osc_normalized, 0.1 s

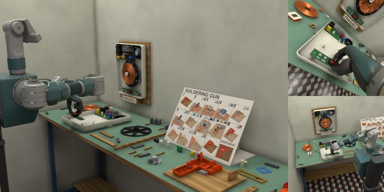R 437 252 81, 0 1 -100, 100 0 0, 15, tips 15 33 124, 23 63 125, 6 63 125, -10 42 56, -21 41 51. Base. Camera -392 -1460 605, 60 77 -22, 78 -62 -1

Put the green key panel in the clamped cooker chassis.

[-0.001, -0.001, 0.005, -0.005, 0.003, 0.000, 1.00, 0.000, 0.000, 0.000, 0.000, 0.000, 0.000, 0.000, 0.000, 0.000, 0.000, 0.000, 0.000, 0.000, 0.000, 0.000, 0.000, 0.000, 0.000]
